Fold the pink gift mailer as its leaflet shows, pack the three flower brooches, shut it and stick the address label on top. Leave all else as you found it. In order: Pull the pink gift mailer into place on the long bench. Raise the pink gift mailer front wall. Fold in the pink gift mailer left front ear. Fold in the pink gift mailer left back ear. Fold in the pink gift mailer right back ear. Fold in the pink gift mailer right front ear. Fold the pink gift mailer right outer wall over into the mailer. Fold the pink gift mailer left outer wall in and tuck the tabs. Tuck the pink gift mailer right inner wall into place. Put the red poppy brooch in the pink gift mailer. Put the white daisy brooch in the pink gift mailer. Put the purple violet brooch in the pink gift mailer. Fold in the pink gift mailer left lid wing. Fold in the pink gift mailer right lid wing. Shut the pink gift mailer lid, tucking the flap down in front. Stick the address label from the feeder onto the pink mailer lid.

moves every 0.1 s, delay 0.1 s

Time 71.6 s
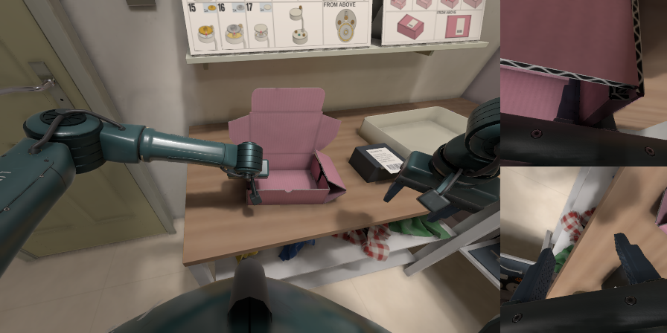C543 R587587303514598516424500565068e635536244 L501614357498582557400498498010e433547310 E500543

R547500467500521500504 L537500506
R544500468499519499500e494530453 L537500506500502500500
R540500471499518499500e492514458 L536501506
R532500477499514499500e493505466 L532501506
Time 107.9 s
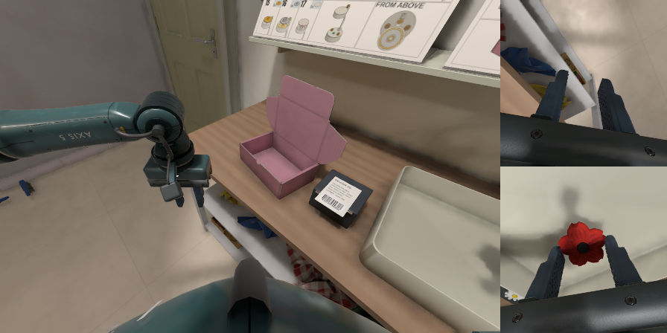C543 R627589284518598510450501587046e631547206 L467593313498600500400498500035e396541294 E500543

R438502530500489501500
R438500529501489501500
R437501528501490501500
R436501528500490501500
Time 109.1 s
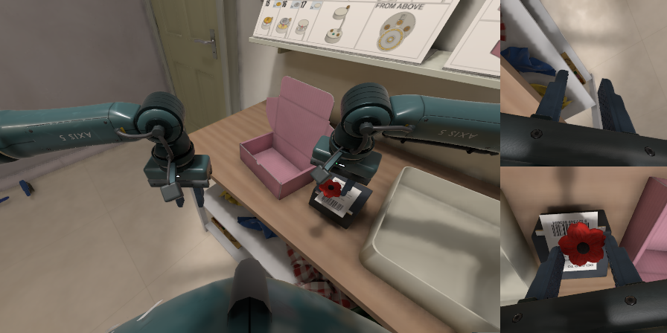C543 R547589323512598517417500555046e612536289 L467593313498600500400498500035e396540294 E500543

R464501549501494500500
R469502551501494501500
R471502552501494501500
R472502553501494500500
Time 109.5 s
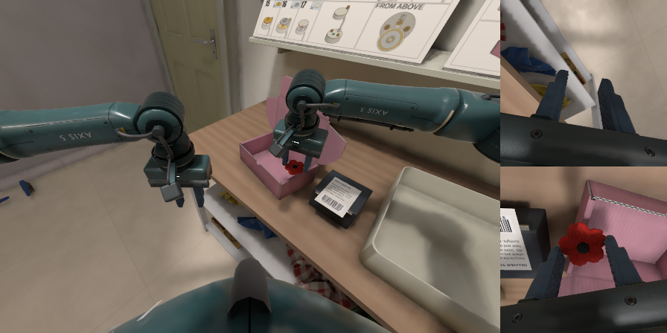C543 R530590343510598518412501547046e593537302 L467593313498600500400498500035e396540294 E500543

R472502553501494500500
R474504551501495500500
R476507549501495501500
R486519539
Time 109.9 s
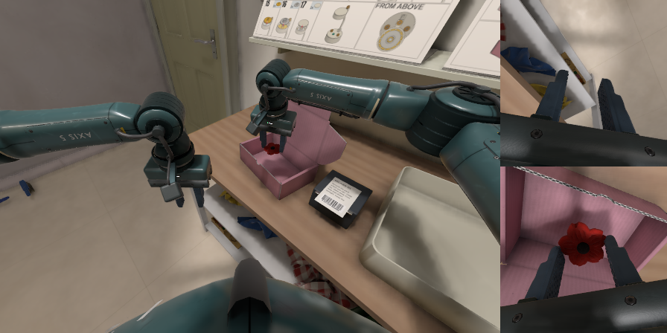C543 R517591365509598518408501540046e572538309 L467593313498600500400498500035e396540294 E500543

R496532528501498500500
R504541519
R507543514
R508537509
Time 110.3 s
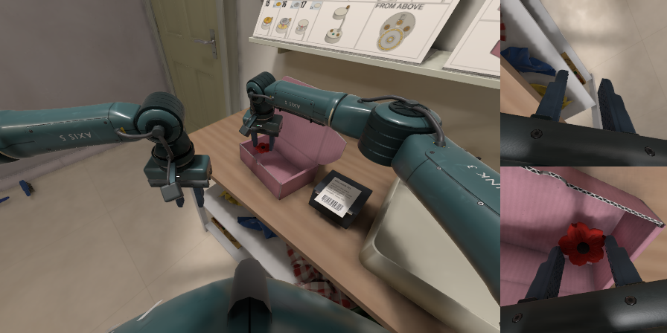C543 R513603378507598519407500536046e558545310 L467593313498600500400498500035e396540294 E500543

R506528506
R503521503
R501516501
R501508500
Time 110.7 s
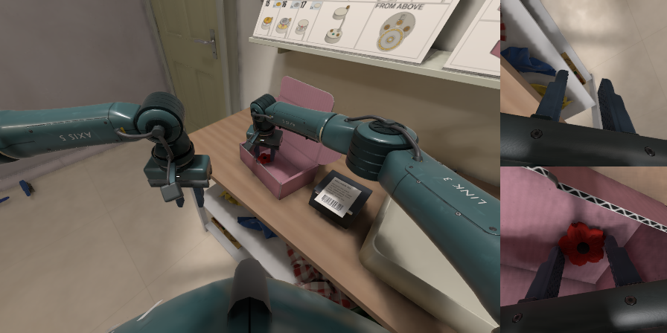C543 R515616380507598519407500536046e555552310 L467593313498600500400498500035e396541294 E500543

hold
hold
R501504500499500500516
hold
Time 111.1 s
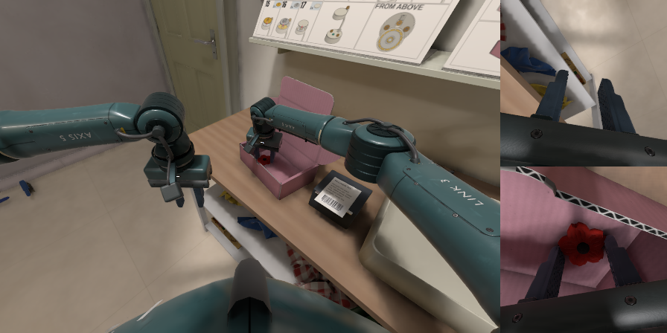C543 R515617381507598520407500536046e555553310 L467593313498600500400498500035e396541294 E500543

hold
hold
hold
hold
R499494499
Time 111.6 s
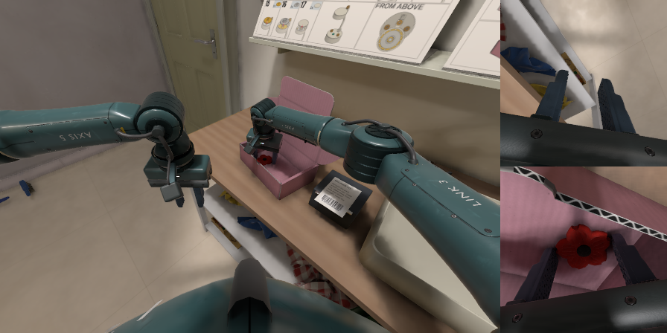C543 R515618380507598519407500536062e554553310 L467593313498600500400498500035e396541294 E500543

R498481496
R497468494
R496458492
R497455486
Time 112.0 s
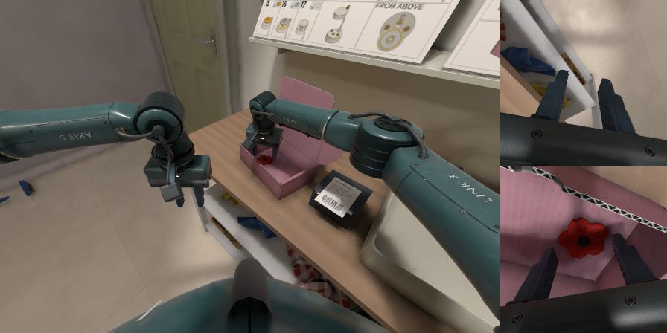C543 R514611379507598519407500536062e557549310 L467593313498600500400498500035e396541294 E500543

R504458476500501500500
R513468466500503500503
R523482456500505500500
R529493449499506500504
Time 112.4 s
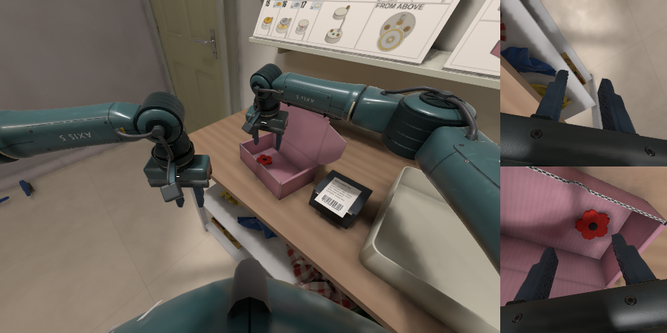C543 R516593369508598520408500538063e569540310 L467593313498600500400498500035e396541294 E500543

R532496445499506500500
R533497443499506500500
R535497442499506500500
R537497444499507500503
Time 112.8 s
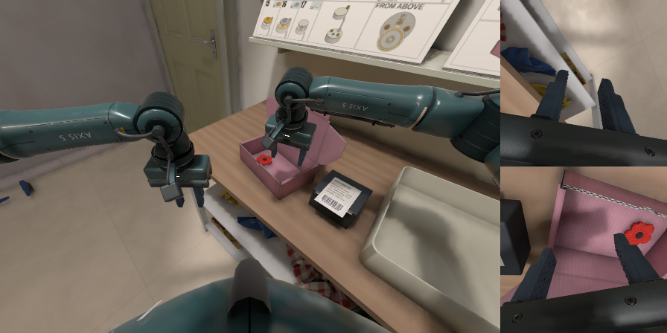C543 R529590346509598519411499546067e592537303 L467593313498600500400498500035e396541294 E500543

R542497448499508500500e545495468
R548498453499508500500
R554499459499509500500
R559500465499510500503
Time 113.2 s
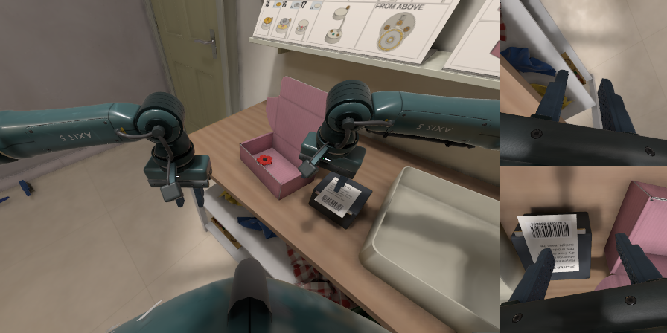C543 R547589323511598518417499555070e612536288 L467593313498600500400498500035e396541294 E500543

R561500470499511499500
R562500472499511499500
R563500473499510500500
R563500473499510500503
